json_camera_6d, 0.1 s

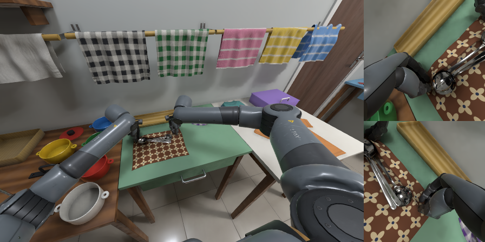R -38 65 732, 10 89 45, -49 -35 80, 5, tips 17 36 124, 24 58 125, 6 58 125, -13 40 67. L -257 99 693, 2 89 45, 9 45 -89, 6, tips 17 -36 124, 24 -58 124, 6 -58 124, -13 -40 67. Base. Head -17 40. Camera 1320, 0 -77 -64
{"right": {"position": [-0.038, 0.065, 0.732], "rotation": [-0.866, 0.302, -0.399, -0.490, -0.350, 0.799], "gripper": 0.005, "thumb": [0.017, 0.036, 0.124], "index": [0.024, 0.058, 0.125], "middle": [0.006, 0.058, 0.125], "ring": [-0.013, 0.040, 0.067]}, "left": {"position": [-0.257, 0.099, 0.693], "rotation": [0.996, -0.057, 0.068, 0.087, 0.446, -0.891], "gripper": 0.006, "thumb": [0.017, -0.036, 0.124], "index": [0.024, -0.058, 0.124], "middle": [0.006, -0.058, 0.124], "ring": [-0.013, -0.040, 0.067]}, "base": [0.000, 0.000, 0.000], "head": [-0.302, 0.699]}

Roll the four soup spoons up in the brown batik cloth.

{"right": {"position": [-0.038, 0.067, 0.734], "rotation": [-0.866, 0.303, -0.398, -0.489, -0.348, 0.800], "gripper": 0.009, "thumb": [0.017, 0.035, 0.124], "index": [0.024, 0.061, 0.126], "middle": [0.006, 0.059, 0.126], "ring": [-0.013, 0.041, 0.067]}, "left": {"position": [-0.258, 0.101, 0.695], "rotation": [0.996, -0.057, 0.069, 0.087, 0.444, -0.892], "gripper": 0.008, "thumb": [0.017, -0.035, 0.123], "index": [0.024, -0.062, 0.125], "middle": [0.006, -0.060, 0.125], "ring": [-0.013, -0.040, 0.067]}, "base": [0.000, 0.000, 0.000], "head": [-0.302, 0.699]}
